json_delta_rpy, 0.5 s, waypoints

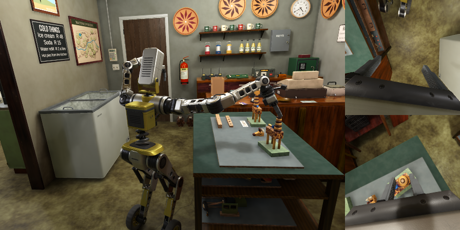R 167 -813 251, 9 -49 -87, -98 -19 0, 37. L 448 191 368, 0 0 -100, 0 100 0, 110. Base. Camera -1117 -907 635, 81 50 -30, 52 -86 -5

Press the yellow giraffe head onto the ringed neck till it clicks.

{"right": {"position": {"x": -3.3, "y": 14.9, "z": 27.5}}, "left": {"position": {"x": 0.0, "y": 0.1, "z": 0.0}}, "base": {"forward": -0.1, "left": 0.0, "turn_left": 0.0}}
